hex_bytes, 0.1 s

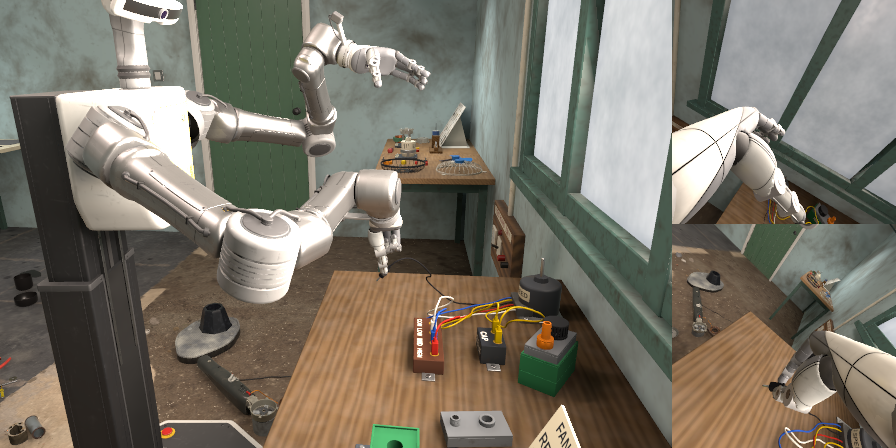R 97 432 1031, 11 99 1, 14 -2 99, 0, tips 17 40 134, 17 62 135, 7 49 67, -11 47 59. L 148 33 1186, 39 49 -78, -90 3 -43, 104, tips 9 10 133, 25 -112 135, 7 -113 135, -11 -113 131. Base. Camera 547, -1 30 95, 100 2 0

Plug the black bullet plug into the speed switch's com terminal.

79178D7FE7FB71D808FFF80C83E7DA80F7C67DC800800800800800800800800800800800800000800800800800800800800800800800800800800800800
